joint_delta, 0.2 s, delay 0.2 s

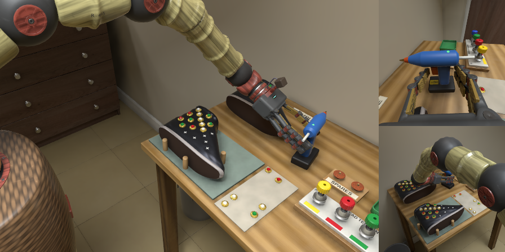R joints -8 65 17 56 -82 60 -47, 864 -127 85, 35 -82 -46, -92 -39 -1, 70. Torso joints 265. Camera 226 -577 694, 38 68 -63, 88 -48 0

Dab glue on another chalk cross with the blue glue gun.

R505504500496494496499473
